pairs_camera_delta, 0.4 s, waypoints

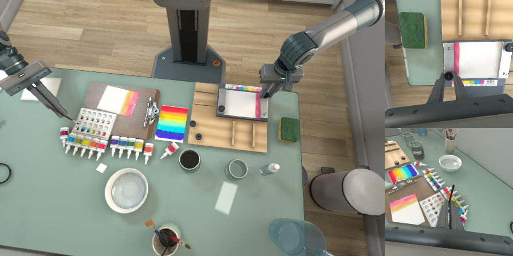R -450 -52 685, 43 74 52, -78 59 -19, 5. L 297 -137 798, 1 32 95, -100 1 1, 23. Base. Camera 770, -1 -32 -95

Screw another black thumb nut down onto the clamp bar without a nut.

R: position x=+0 y=+0 z=+0 grip=-5 | L: position x=+1 y=+0 z=+0 rotation rx=+0.1 ry=-0.2 rz=-0.7 grip=+15 | base forward=+0 left=+0 turn_left=+0.0
